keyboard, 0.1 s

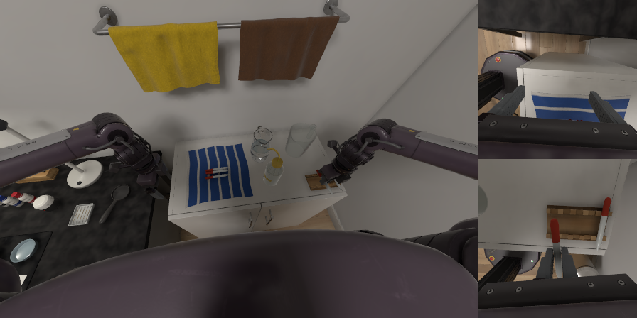R 356 602 277, 0 100 1, 96 0 28, 13. L -300 573 260, 0 100 0, -11 0 99, 110. Base. Camera 1046, 0 84 54, 100 0 0

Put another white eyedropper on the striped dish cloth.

R> a19 r3 s10 q3 x3
